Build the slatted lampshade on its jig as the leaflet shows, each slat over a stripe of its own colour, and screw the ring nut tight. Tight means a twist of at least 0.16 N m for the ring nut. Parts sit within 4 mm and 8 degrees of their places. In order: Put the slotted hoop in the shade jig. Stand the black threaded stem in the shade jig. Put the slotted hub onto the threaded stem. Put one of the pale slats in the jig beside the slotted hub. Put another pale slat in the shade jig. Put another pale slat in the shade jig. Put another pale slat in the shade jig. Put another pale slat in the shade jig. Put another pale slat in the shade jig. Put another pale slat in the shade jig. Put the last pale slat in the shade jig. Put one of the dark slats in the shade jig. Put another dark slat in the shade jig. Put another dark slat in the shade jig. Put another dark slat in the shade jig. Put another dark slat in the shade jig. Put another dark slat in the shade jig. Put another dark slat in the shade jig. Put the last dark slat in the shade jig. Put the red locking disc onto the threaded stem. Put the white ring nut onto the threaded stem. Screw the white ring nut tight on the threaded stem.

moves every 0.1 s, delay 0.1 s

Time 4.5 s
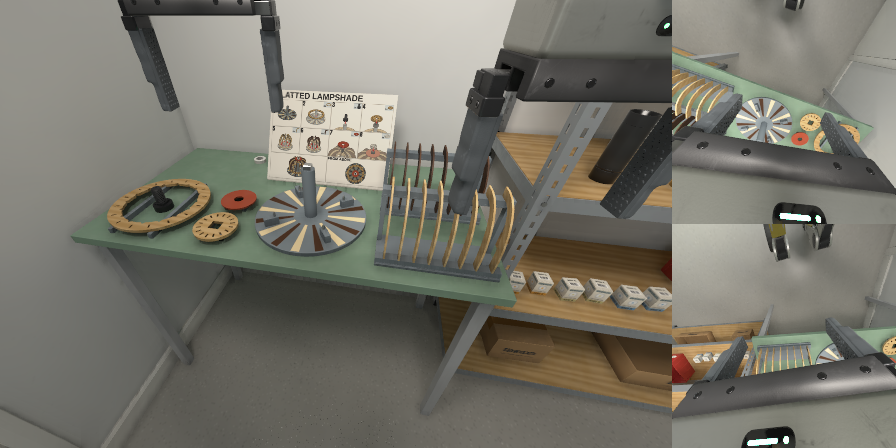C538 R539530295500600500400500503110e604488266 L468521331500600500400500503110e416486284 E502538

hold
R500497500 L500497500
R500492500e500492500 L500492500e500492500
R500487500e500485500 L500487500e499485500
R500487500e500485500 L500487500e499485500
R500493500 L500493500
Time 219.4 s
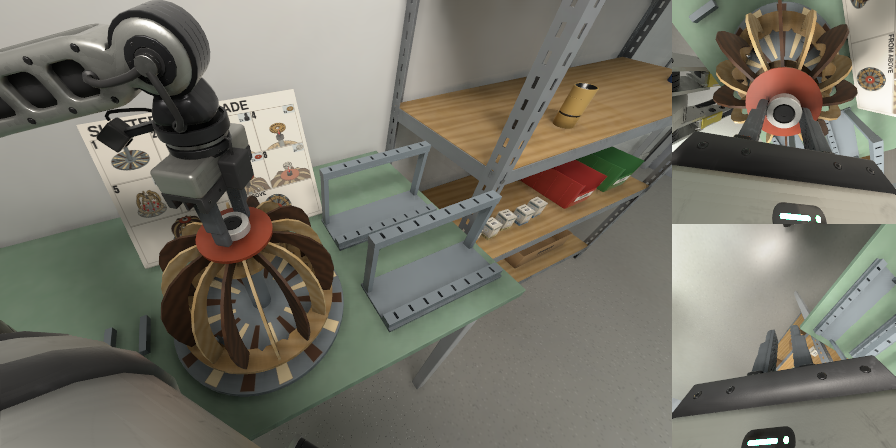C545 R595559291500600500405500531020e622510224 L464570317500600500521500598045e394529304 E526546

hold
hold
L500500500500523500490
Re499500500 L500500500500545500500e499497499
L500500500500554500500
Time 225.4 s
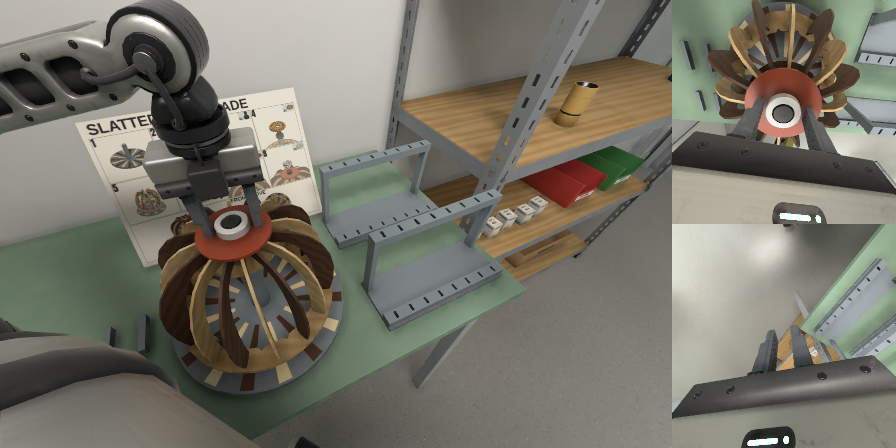C545 R595558291500600500405500531020e622509224 L464569317500600500587499549055e394529304 E526546

L500500500500448500500
L500500500499449500500e499498498
L500500500499460500500
L500500500500473500483
L500501500500486500500
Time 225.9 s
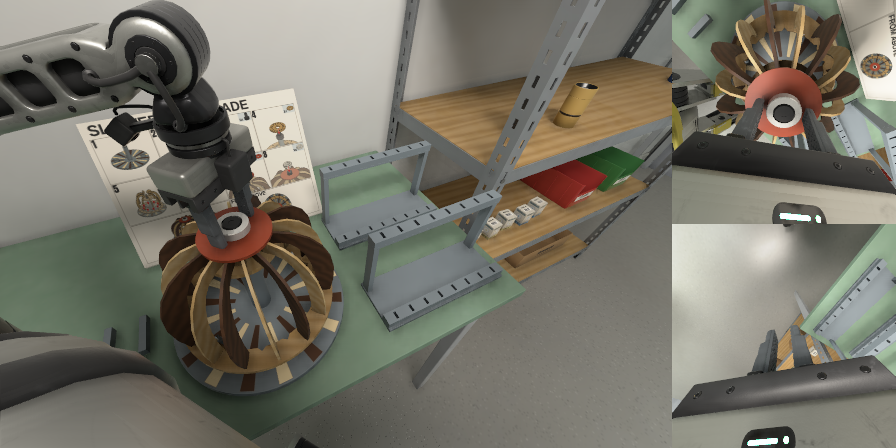C545 R595558291500600500405500531020e622510224 L464570317500600500527500596055e394529304 E526546

L500500500
hold
hold
L500500500500500500491
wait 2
L500500500500522500500
L500500500500545500500
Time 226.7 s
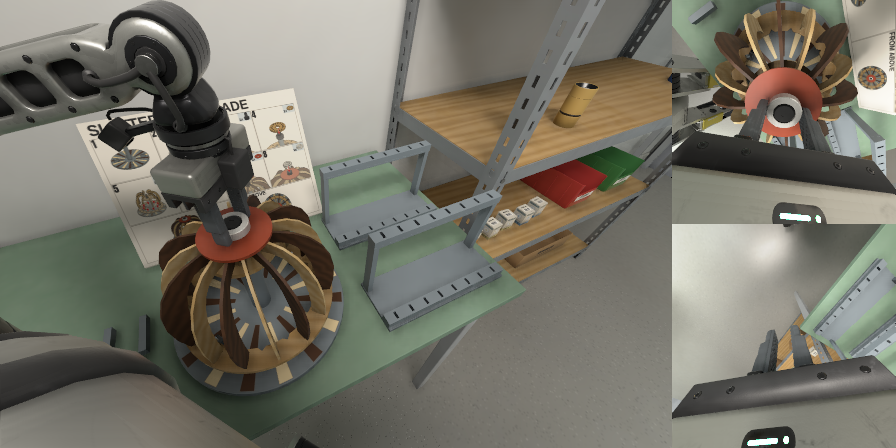C545 R595558291500600500405500531020e622510224 L464570317500600500526500597045e394529304 E526546

L500500500500554500500
L500500500500554500500
L500500500501554500500
Re500500499 L500500500501554499500e499497499
L500500501500554499500
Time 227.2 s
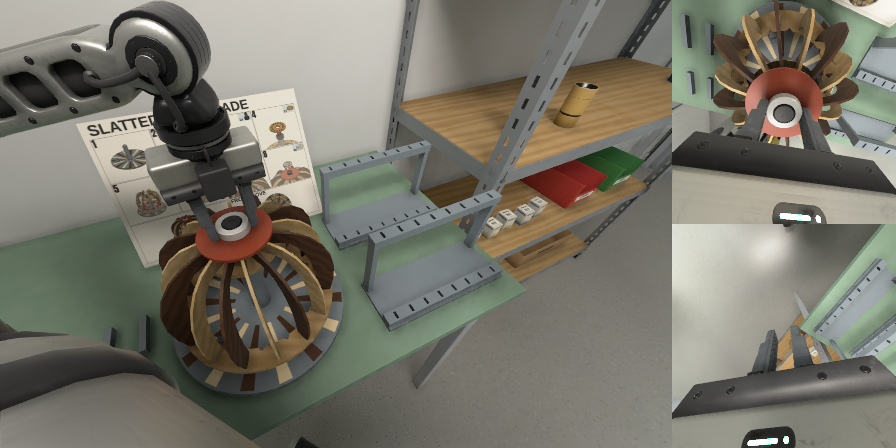C545 R595558291500600500405500531020e622510224 L464570317500600500595500532045e394529304 E526546

L501500501500555500500
L501500501501555500500
L501500501501554499500
L501500501500554499500
L501500500500554499500
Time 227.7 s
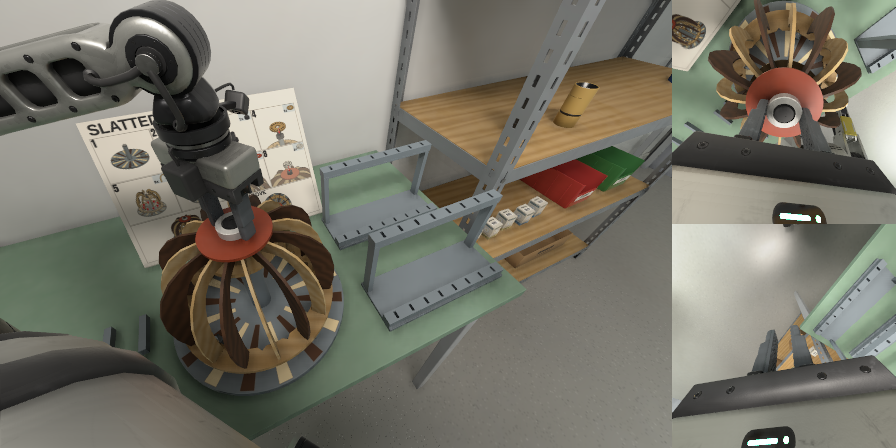C545 R595558291500600500405500531020e622509224 L464570317500600500578500438045e394529305 E526546

L501500500500555499500
L502500500500555499500
L502500500500554499500e499499500
L502500500500554499500
L502500500500554499500
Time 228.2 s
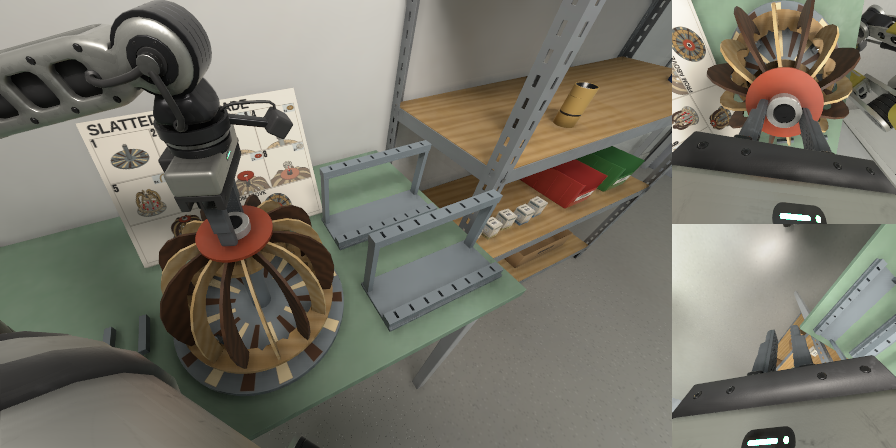C545 R595558291500600500405500531020e622509224 L464570317500600500490500400045e395530305 E526546

L502500499500555499500
L502500499499555499500
L501500499499555499500
Re500500499 L501500499499554499500e499498498
L501500499500554499500
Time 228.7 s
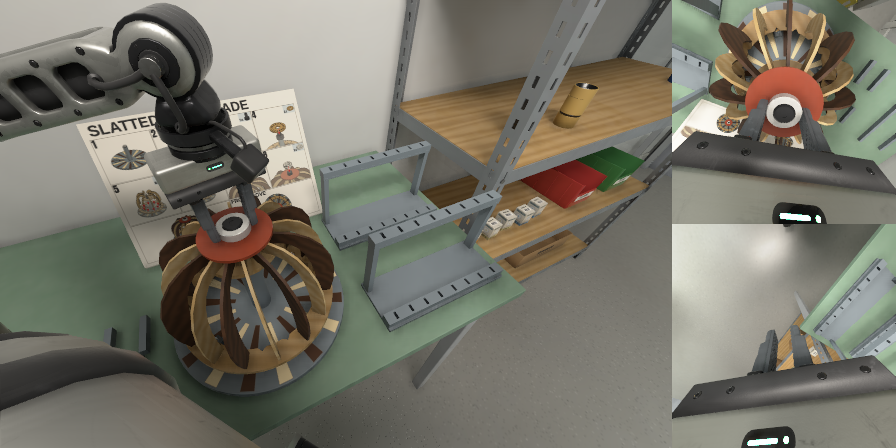C545 R595558291500600500405500531020e622510224 L464570318500600500411500455045e394530305 E526546

L501500499500554499500
L501500499499555500500
L501500499499555500500
L501500499500554500500
L500500499500554499500
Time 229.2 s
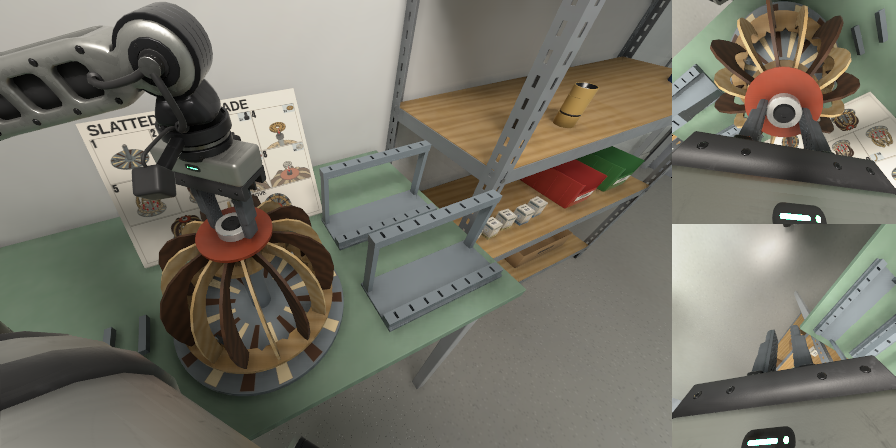C545 R595558291500600500405500531020e622509224 L464570318500600500414500550045e395530305 E526546

L500500499499551499510
L500500499500532500500
L500500499500512500500
L500500500
L500500500500496500500
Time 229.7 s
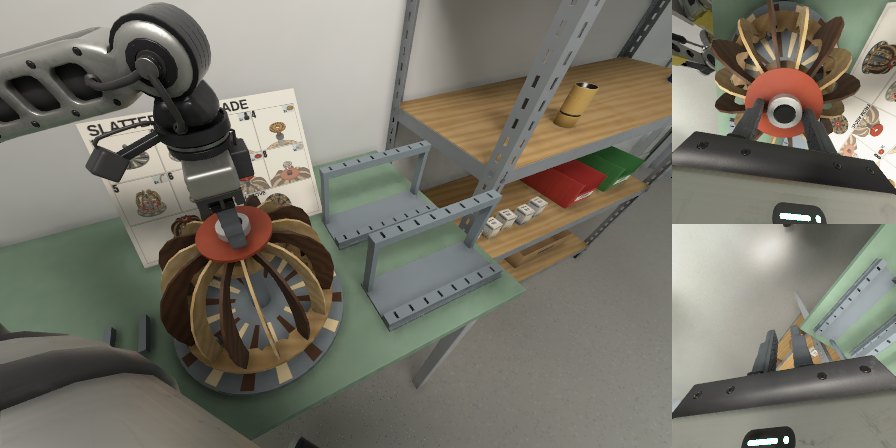C545 R595558291500600500405500531020e622509224 L464570317500600500456500590055e394531305 E526546

L500500500500478500500e499497500
Re501504500 L500500500500459500500
L500500501500449500500
L500500500499448500500
L500500500499448500500
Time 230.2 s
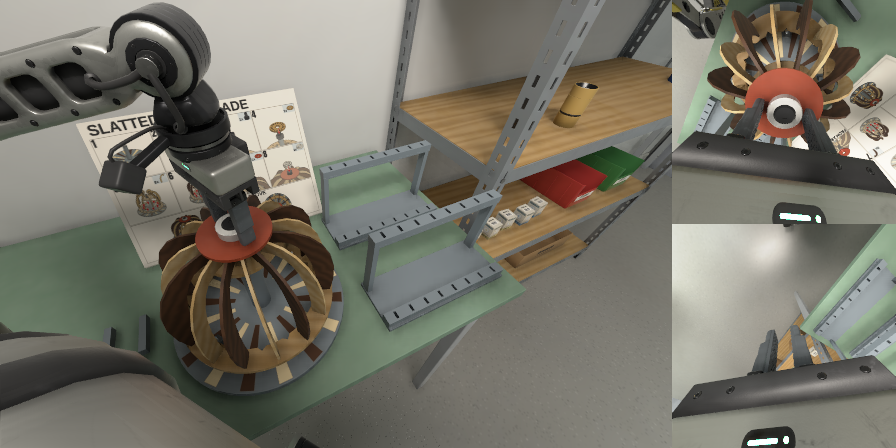C545 R595558291500600500405500531020e622510224 L464570317500600500413500550055e394530305 E526546

L500500500500447500500e499497500
L500500500500447500500
L500500500500448500500
L500500500500448500500
L500500500500447500500
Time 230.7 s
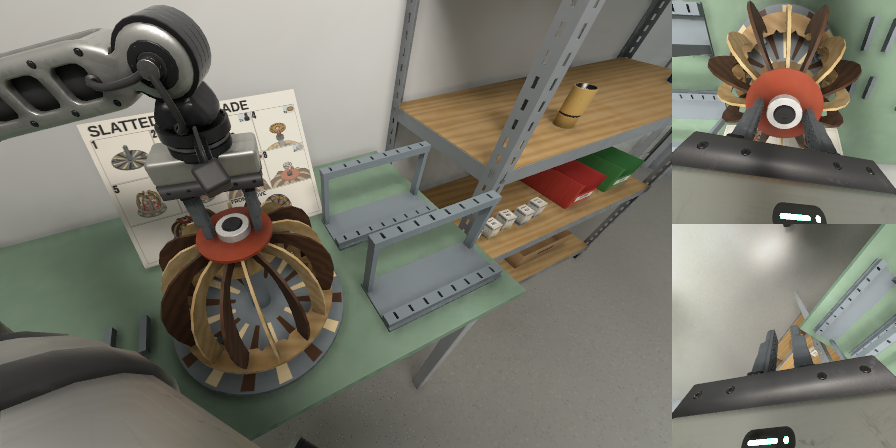C545 R595559291500600500405500531020e622510224 L464571317501600500410500457055e394530304 E526546

L500500500499447500500
L500500500499448500500
L500500500500448500500
L500500500500447500500
Re500500499 L500500500500447500500e499496499
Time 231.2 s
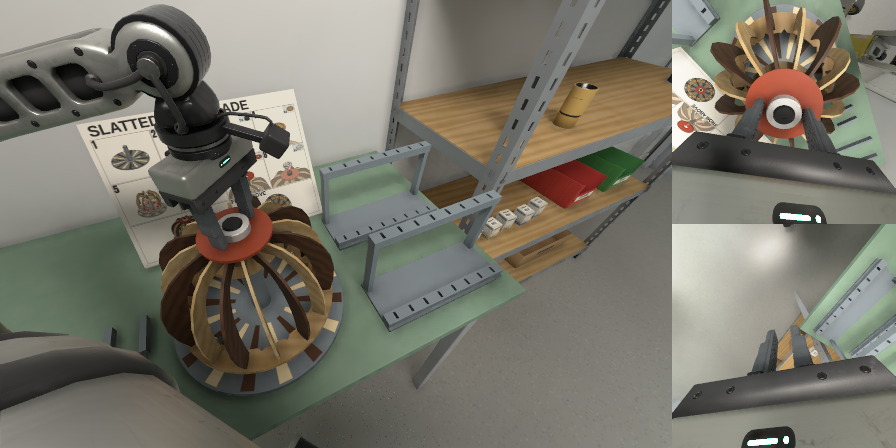C545 R595559291500600500405500531020e622510224 L464571317501600500484500401055e394530304 E526546

L500500500500448500500
L500499500500448500500
L500500500499447500500
L500500500499447500500
L500500500500448500500
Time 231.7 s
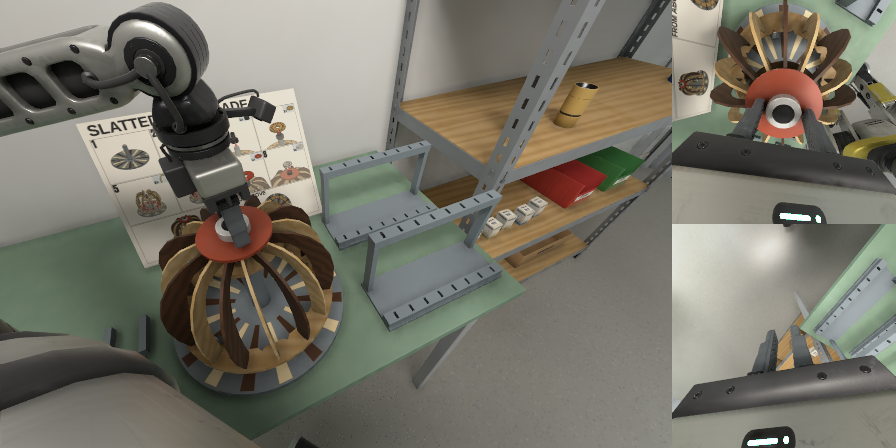C545 R595558291500600500405500531020e622510224 L464570317501600500573499431055e394529304 E526546

L500500500500448501500
L500500500500447501500
L500500500500447500500
L500500500500448500500
L500500500500448500500
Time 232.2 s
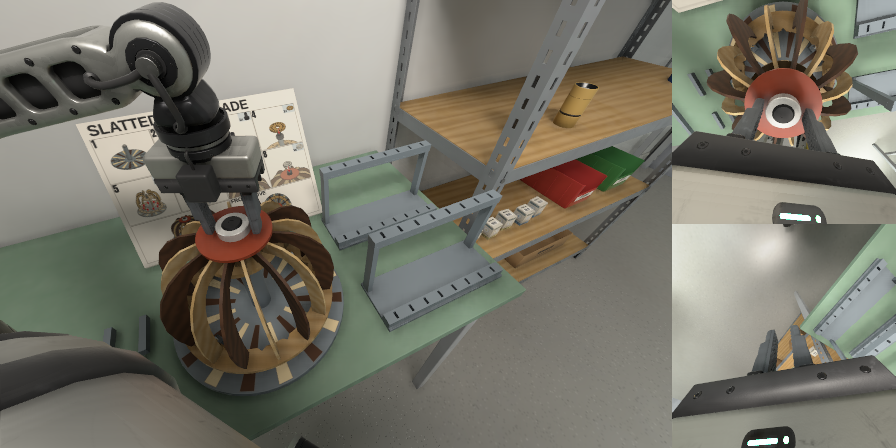C545 R595558291500600500405500531020e622510224 L464570317501600500598499521055e394529304 E526546

Re500500499 L500500500500447500500e500496500
L500500500500447500500
L500500500500450500500
L500500500499460500500
L500500500499473500483
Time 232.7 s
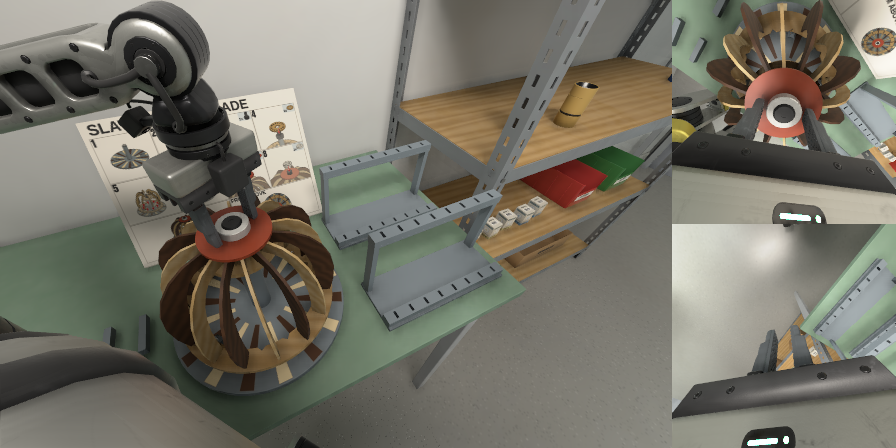C545 R595558291500600500405500531020e622510224 L464570317500600500541500591055e394528304 E526546

L500500500500486500500
hold
hold
L500500500500500500491
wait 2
L500500500500523500500
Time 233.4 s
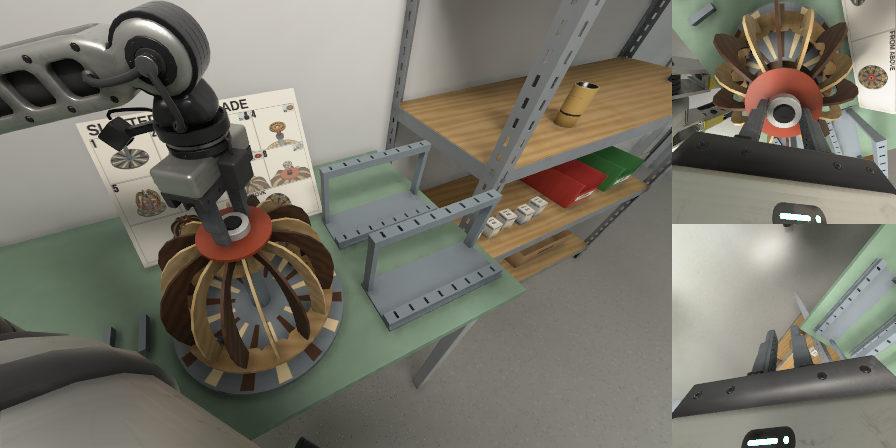C545 R595558291500600500405500531020e622510224 L464570317500600500524500597045e394528304 E526546

L500500500500545500500
L500500500500553500500
L500500500500554500500
L500500500500554500500
L501500500500554499500
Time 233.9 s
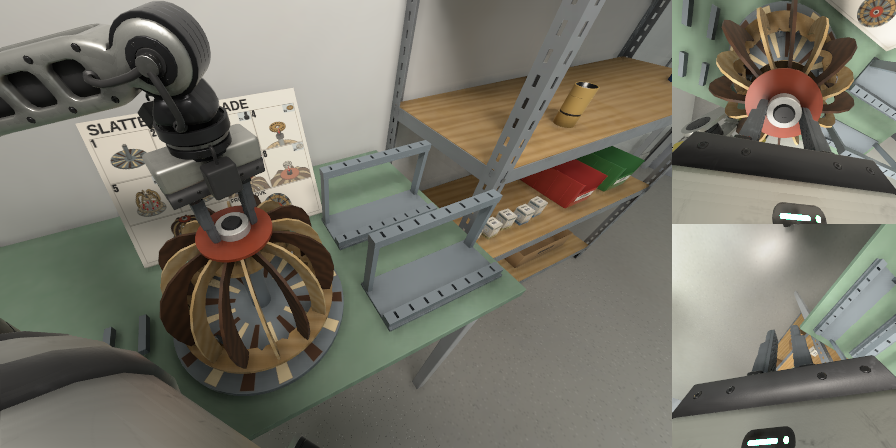C545 R595558291500600500405500531020e622510224 L464570317500600500587500549045e394529305 E526546

L501500500500554499500
Re500500500 L501500500500554499500e499497499
L501500500500554499500
L501500500500554499500
L501500500500555499500
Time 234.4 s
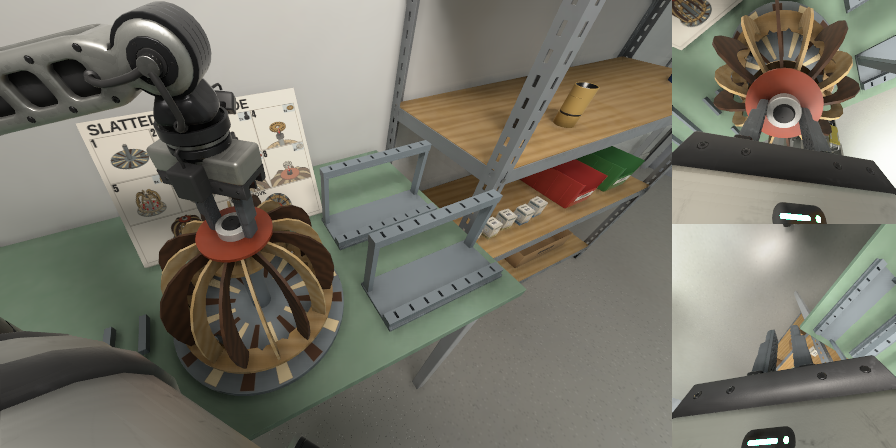C545 R595558291500600500405500531020e622510224 L464570317500600500589500454045e394529304 E526546

L501500500500555499500
L501500500500554499500
L501500500500554499500
L501500500500554499500
L501499500500554499500
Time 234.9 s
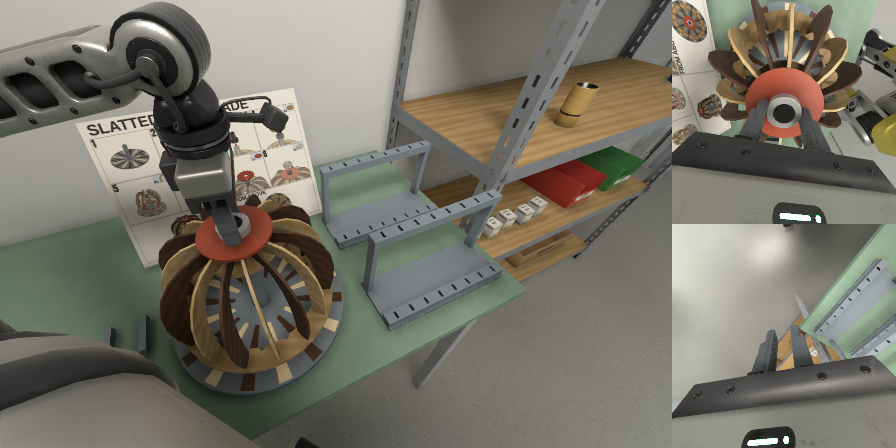C545 R595558291500600500405500531020e622510224 L464570317500600500509500400045e394530304 E526546

L501499499500554499500
L501499499499554499500e499498500
L501499499499555499500
L501499499500555499500
L501499499500554500500
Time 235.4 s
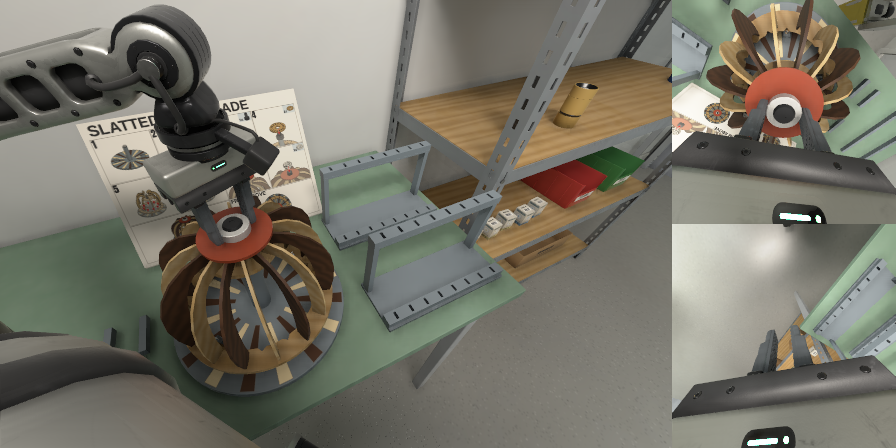C545 R595558291500600500405500531020e622510224 L464571317500600500421500438045e394530304 E526546

L501499499500554500500
L501499499500555500500
L500500500500486500500
hold
L500500501500476500500
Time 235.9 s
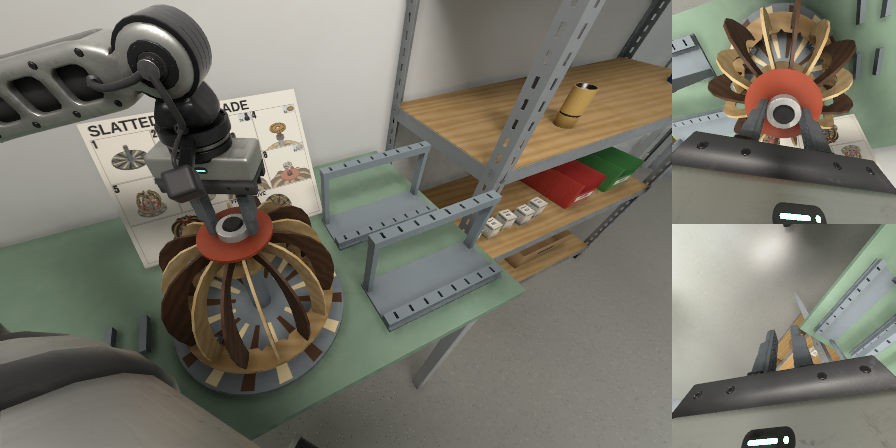C545 R595559291500600500405500531020e622510224 L464571317500600500402500480045e394531305 E526546

hold
hold
L500500500500507500500
L500500500500515500500
L500500500500518500500
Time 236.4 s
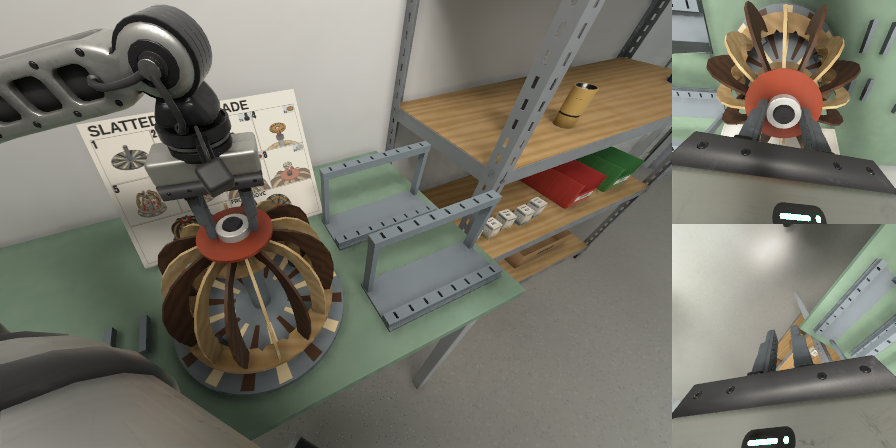C545 R595559291500600500405500531020e622510224 L464571317500600500402500478045e394531305 E526546

L500500500500517500500
L500500500500512500500
L500500500500506500500
hold
hold
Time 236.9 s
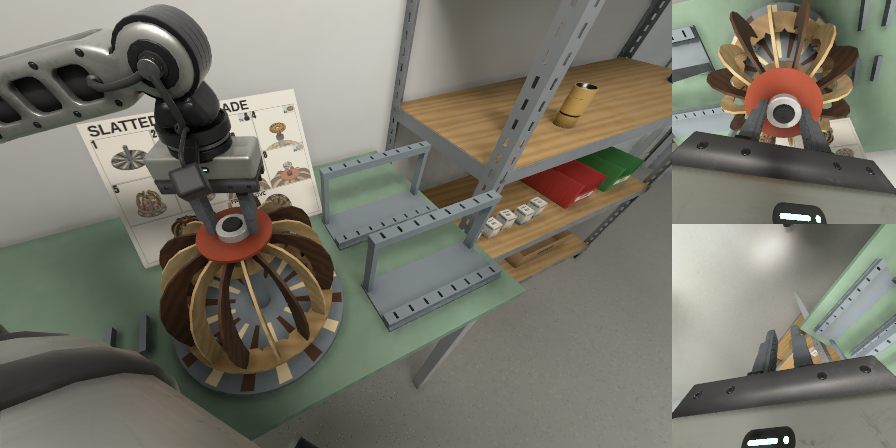C545 R595559291500600500405500531020e622510224 L464571317500600500400500496045e394531305 E526546

L500500500500502500515
hold
hold
hold
L500497500
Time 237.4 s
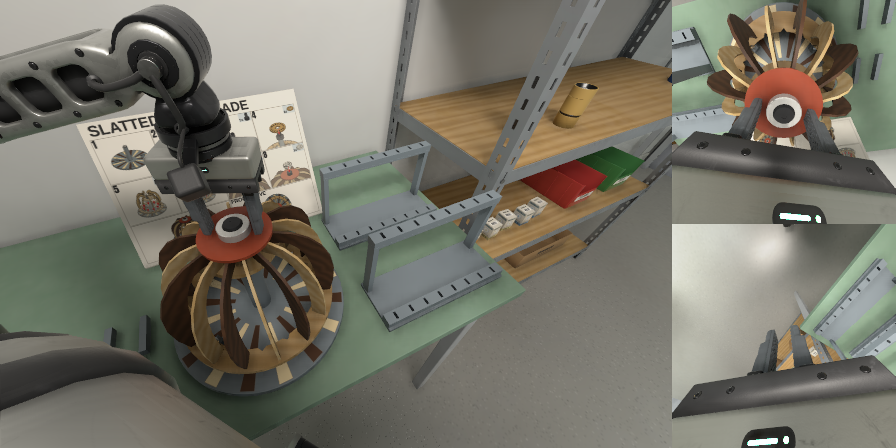C545 R595559291500600500405500531020e622510224 L464571317500600500400500497060e394531305 E526546

L500492500
L497482500500499500500
L492470499500497500500
L478469498500493500500
L459479496500486500500
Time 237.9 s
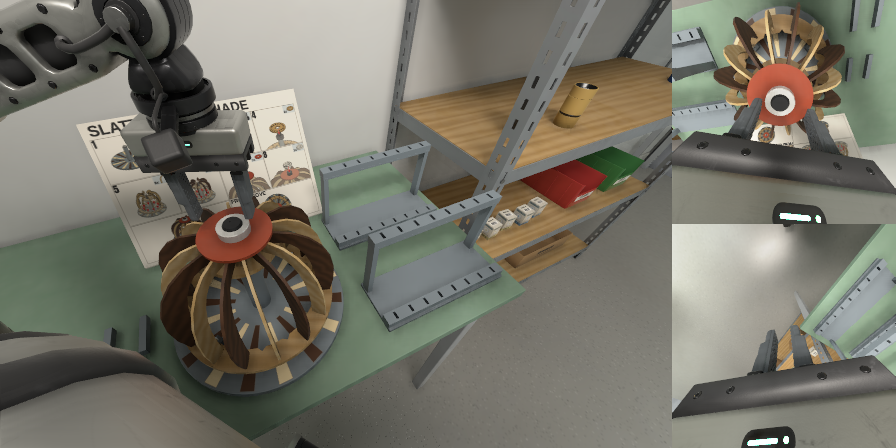C545 R595559291500600500405500531020e622510224 L459560317500600500400500493060e392528302 E526546

L444490495500481500500
L437496494500479500500e466494430
L438499493500479501500e475496430
L442501494500480501500e484493434
L456502496500485501500e491488447
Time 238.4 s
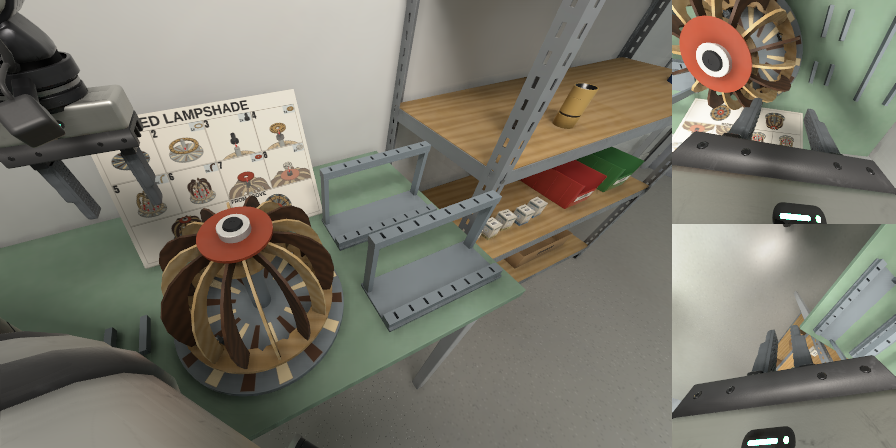C545 R595559291500600500405500531020e622510224 L428557314500600500410500457060e378525268 E526546

L475502498500491500500e498488470
L490502500e500493488
L497501500500499501500
L499500500
hold
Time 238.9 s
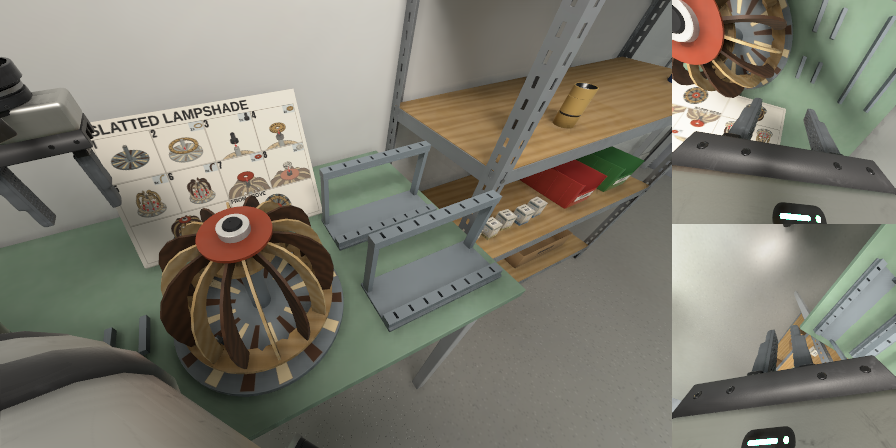C545 R595559291500600500405500531020e622510224 L421558313500600500414500450060e377521259 E526546

hold
hold
hold
hold
hold
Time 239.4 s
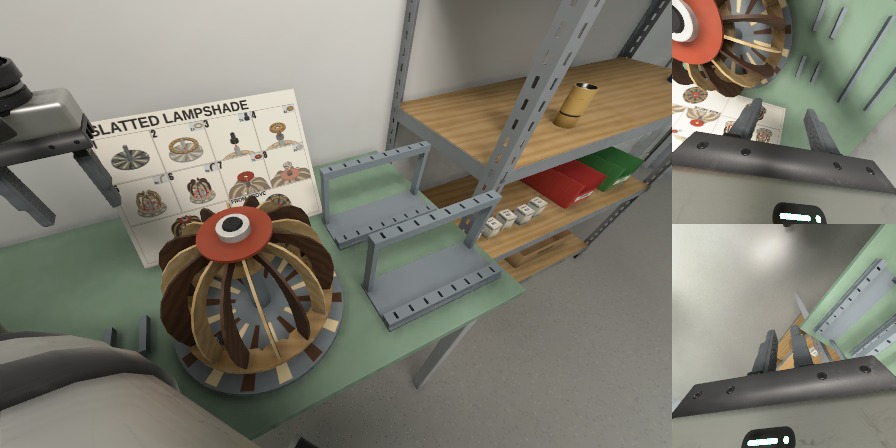C545 R595558291500600500405500531020e622510224 L421558313500600500413500450060e377521259 E526546

hold
hold
hold
hold
hold
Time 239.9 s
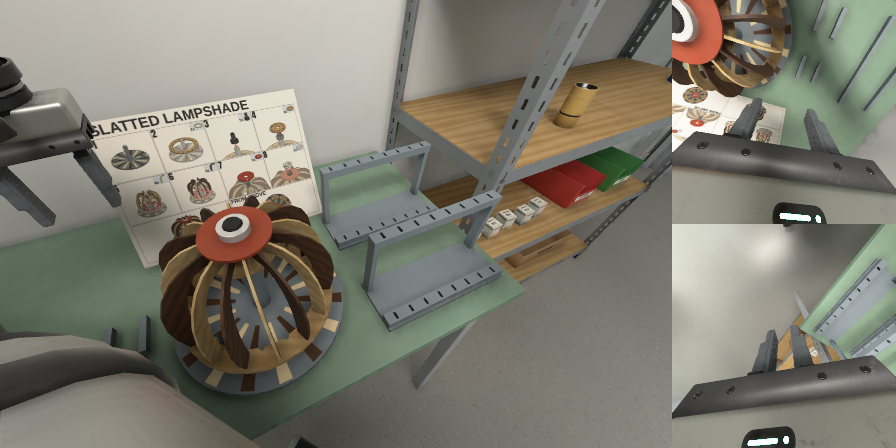C545 R595558291500600500405500531020e622510224 L421558313500600500413500450060e377521259 E526546

done
